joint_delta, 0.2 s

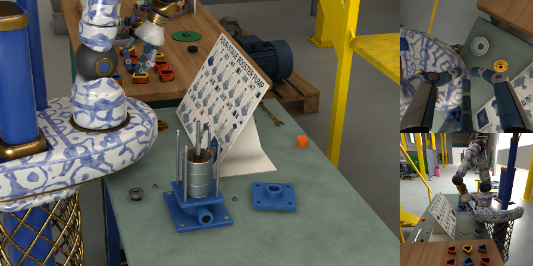R joints 1 9 29 131 14 62 36, 240 165 214, -43 10 -90, 86 -26 -44, 19, tips 0 -18 147, 16 9 147, -15 9 147. Torso joints 570. Base. Camera -505 -1480 958, 45 76 -47, 87 -50 2

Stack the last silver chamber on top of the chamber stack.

R468590506488493428516499t500500501i500500500m500500500 B500500500
